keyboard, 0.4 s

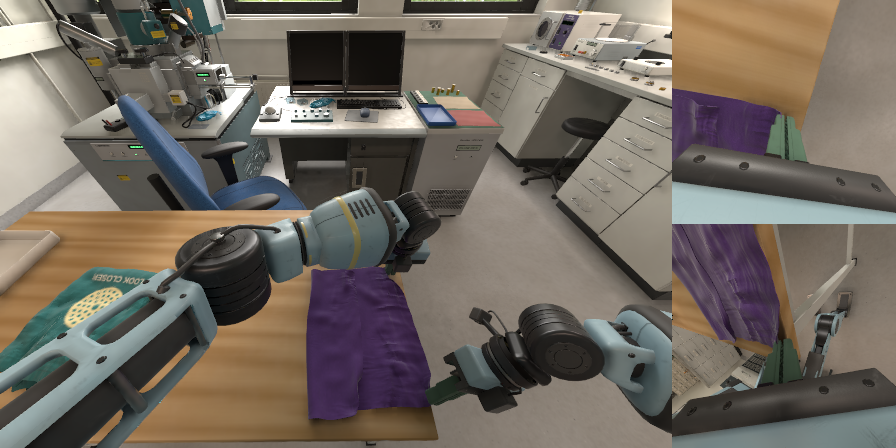R 171 497 82, -57 80 -16, 81 58 -1, 2. L 135 496 339, -1 99 15, 100 1 1, 2. Base. Head 0 45. Camera 516, 0 70 71, 100 0 0

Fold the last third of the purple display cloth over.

R> a15 r34 k3 q2 l7 x2 L> a13 r33 k1 l4 x2
